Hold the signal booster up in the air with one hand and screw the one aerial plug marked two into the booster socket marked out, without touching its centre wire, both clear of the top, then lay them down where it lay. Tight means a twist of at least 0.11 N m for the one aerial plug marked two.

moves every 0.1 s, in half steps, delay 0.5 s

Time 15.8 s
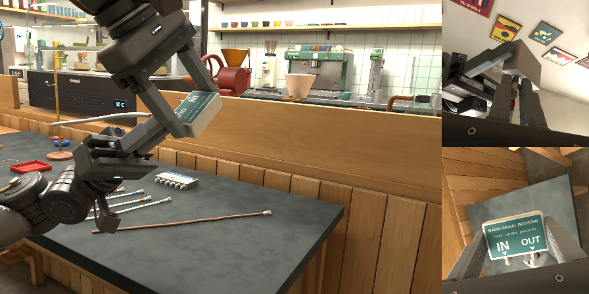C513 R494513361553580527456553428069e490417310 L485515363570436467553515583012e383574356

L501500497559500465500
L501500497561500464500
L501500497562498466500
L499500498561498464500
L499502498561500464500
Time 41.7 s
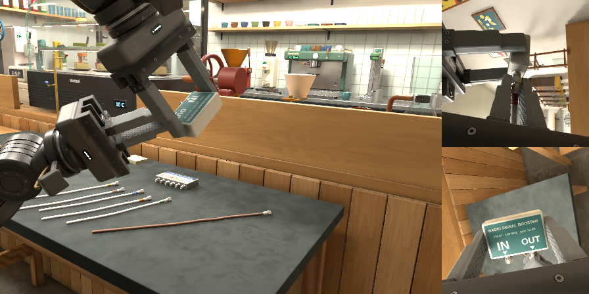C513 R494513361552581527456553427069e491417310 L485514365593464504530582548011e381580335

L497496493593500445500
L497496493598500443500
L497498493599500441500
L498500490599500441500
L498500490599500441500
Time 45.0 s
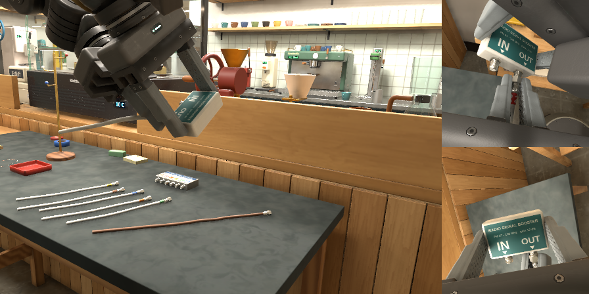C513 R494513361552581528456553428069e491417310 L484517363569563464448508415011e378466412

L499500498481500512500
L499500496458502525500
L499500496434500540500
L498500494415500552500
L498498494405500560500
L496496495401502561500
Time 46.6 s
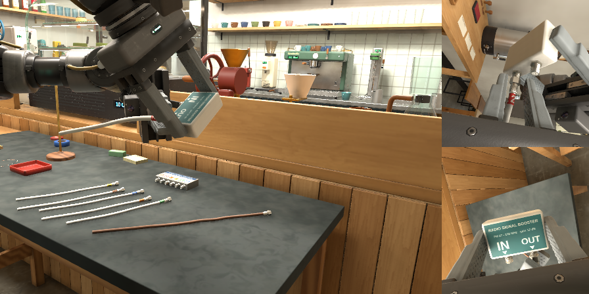C513 R494513361552581527456553428069e491417310 L484515362534500406501400501021e391508408

L502496506399498562500e465644329
L503498507398498563500
L503498507397498561500
L503500507401498559500
L502502506406498557500
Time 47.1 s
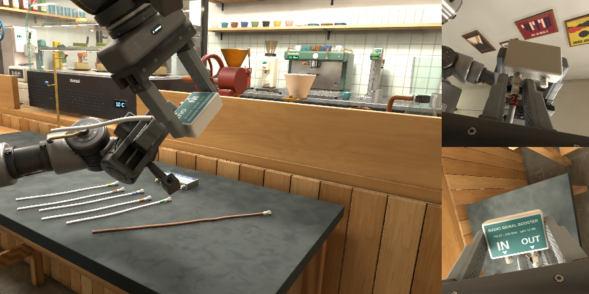C513 R494513362552581527456553428069e491417310 L484513362551444434548455575021e384560379

L500502506419500550500
L500502504437498537500e498506467
L499502503464498522479
L500502500485500510500e491502510
hold
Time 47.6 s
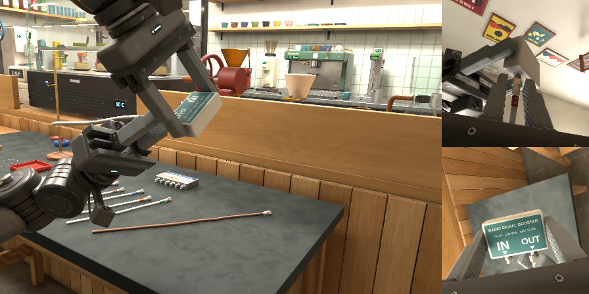C513 R494513361552581527456553428069e491417310 L485513364580443481548541577021e380578347

L501498497500500500500
L501498497507500495500
L499498498521500488500
L499496498543500473500
L499494496566500460500
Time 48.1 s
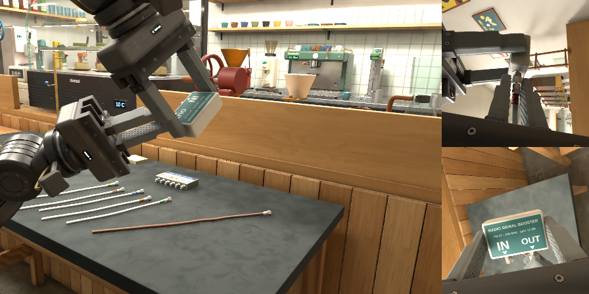C513 R494513361552581527456553428069e491417310 L485514365593464503530582549011e379580338

L498494494583500449500
L497496493596500444500
L496498491599500441500
L498498490601500440500
L498500490601500440500
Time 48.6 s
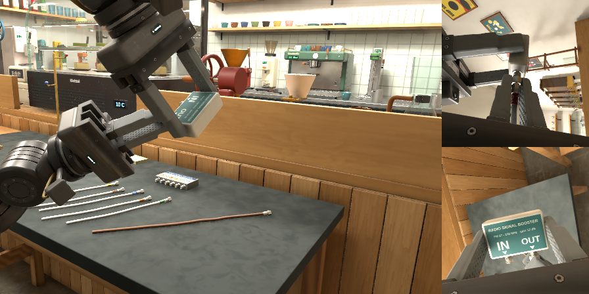C513 R494513361552581528456553428069e491417310 L485513364588453495539567563011e377580343

L498500490601500440500
L496502491603500439500
L497504493601500440500
L498504494601498440500
L500506496601498440500
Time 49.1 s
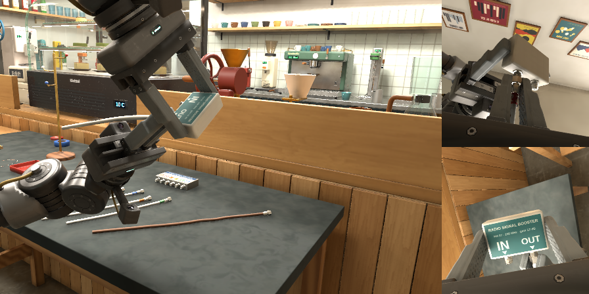C513 R494513361553580527456554428069e490417310 L484513363559438449551479583011e382562378

L500506496601500440500
L501508497603500439500
L502508499603500439500
L503508501599500439500
L503506503599500439500
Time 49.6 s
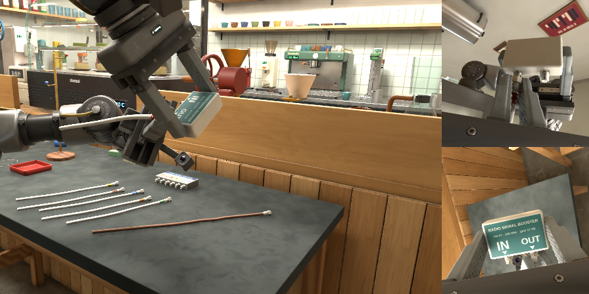C513 R494513361552581528456554428069e491417310 L483514362535477409518407531011e390519406

L503506503601500438500
L504504505597498441500
L504502505594500443500
L504500505578500451500e474438493
L502498506559500463500
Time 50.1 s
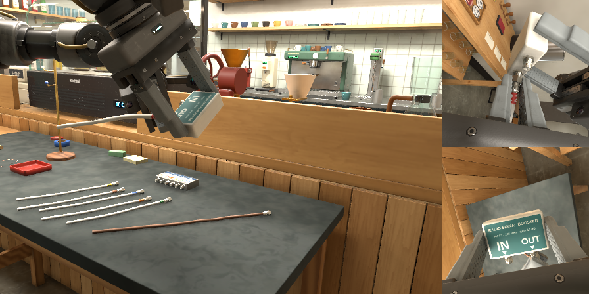C513 R495513361552581528456553428069e491417310 L484516362539537416468420450011e386482412

L501498504535500478500
hold
L502498499
hold
hold
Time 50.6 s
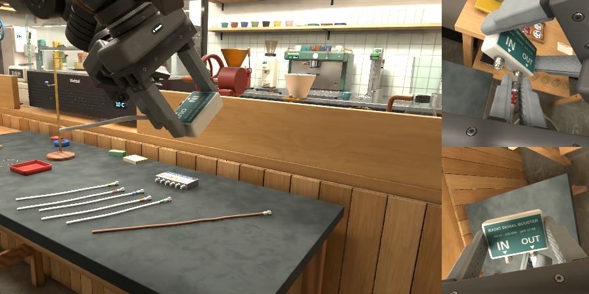C513 R494513361552581527456553428069e491417310 L484517363565563457448496415011e378463411

L501498497500500500510
hold
hold
hold
hold
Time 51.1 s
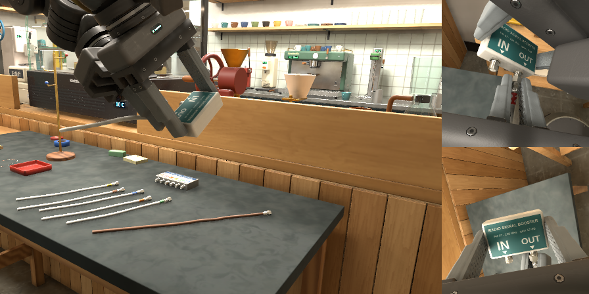C513 R494513361552581528456553428069e491417310 L484517363569563464448509415011e378462410

L498500501
L498500501498500501500
L497500499486500508500
L499500498470500518500
L499502496446500533500
L498500494423500546500
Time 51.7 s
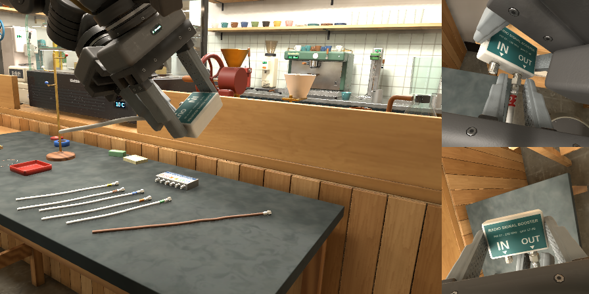C513 R494513361552581527456553428069e491417310 L485516363569563464448509415021e378462410

L498498494408500556500
L497496497401500559500
L496496495399502560500
L496494495399502560500
L498492494401502559500
